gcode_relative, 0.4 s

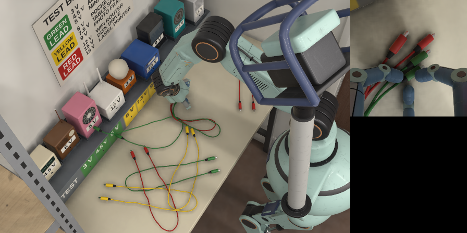R 484 -36 6, 2 -44 -90, -86 -46 20, 21, tips 0 -18 131, 16 10 132, -16 10 132. Base. Camera -164 806 1541, 34 -41 -84, -83 -55 -7

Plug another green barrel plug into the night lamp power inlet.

G91 G1 X-0.1 Y-0.3 Z-1.4 A0.0 B0.0 C0.0 S13.2
M100 (thumb) 0.0 -1.8 -0.9
M100 (index) -3.9 -2.3 0.0
M100 (middle) 5.0 -3.3 0.0
